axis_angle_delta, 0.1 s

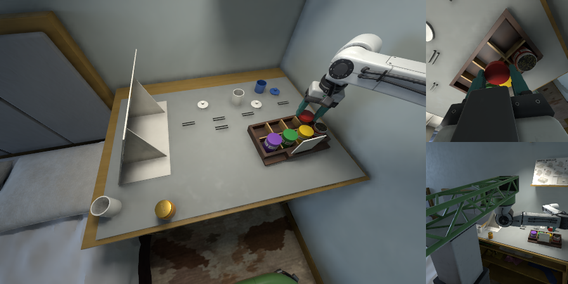R 812 -260 129, 0 0 -100, -55 -84 -1, 54. Base. Head -12 58. Camera 510 181 543, 52 -11 -85, -21 -98 0

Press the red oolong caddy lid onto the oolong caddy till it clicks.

position: -2.7 -3.8 0.7; rotation: -0.06 0.98 -0.21 0.2; gripper: 4.0
base: 0.0 0.0 0.0
